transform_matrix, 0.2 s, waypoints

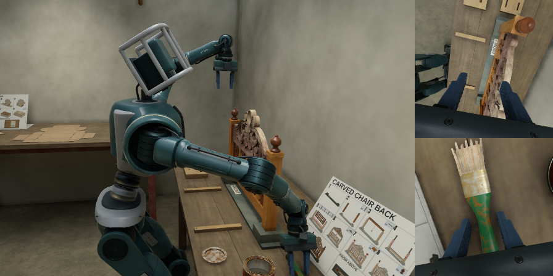R 517 -301 718, 0 -30 -95, -100 2 0, 42. L 400 371 1261, 0 0 -100, 100 0 0, 54. Base. Camera 42 -1113 1419, 18 95 -27, 98 -18 2
right matrix: -0.022 -1.000 -0.004 0.517 -0.952 0.022 -0.304 -0.301 0.304 -0.002 -0.953 0.718; gripper: 0.042
left matrix: 0.001 1.000 -0.002 0.400 1.000 -0.001 -0.002 0.371 -0.002 -0.002 -1.000 1.261; gripper: 0.054
base: 0.000 0.000 0.000

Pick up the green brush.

right matrix: -0.024 -1.000 -0.008 0.517 -0.950 0.025 -0.311 -0.301 0.311 0.000 -0.950 0.715; gripper: 0.000
left matrix: -0.001 1.000 0.000 0.400 1.000 0.001 -0.007 0.370 -0.007 0.000 -1.000 1.260
base: 0.000 -0.001 0.000
